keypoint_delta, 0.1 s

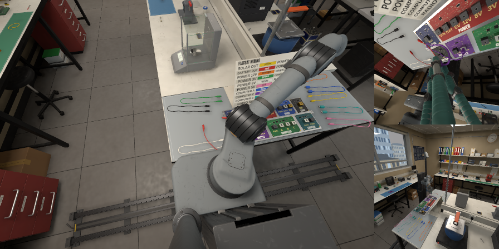R 432 627 493, -49 85 -19, 81 52 26, 22. Base. Camera 1707, 0 89 46, 100 0 0

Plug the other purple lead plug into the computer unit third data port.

R536492484535529529533511519 B500500500
